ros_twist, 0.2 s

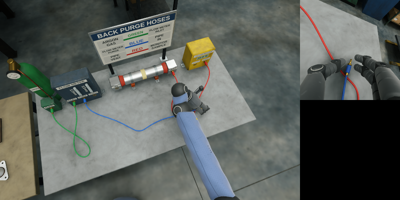R 511 -854 47, -27 -56 -79, -96 6 28, 24, tips 0 -24 177, 15 22 178, -15 23 178. Base. Camera 326 -429 992, 35 -17 -92, -45 -89 -1

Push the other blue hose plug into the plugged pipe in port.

twist: {linear: {x: -0.011, y: -0.014, z: -0.014}, angular: {x: 0.00, y: 0.00, z: 0.00}}
gripper: {position: 0.024}
thumb: {thumb_x: 0.000, thumb_y: 0.000, thumb_z: 0.000}
index: {index_x: 0.000, index_y: 0.000, index_z: 0.000}
middle: {middle_x: 0.000, middle_y: 0.000, middle_z: 0.000}
cmd_vel: {linear: {x: 0.000, y: 0.000}, angular: {z: 0.00}}
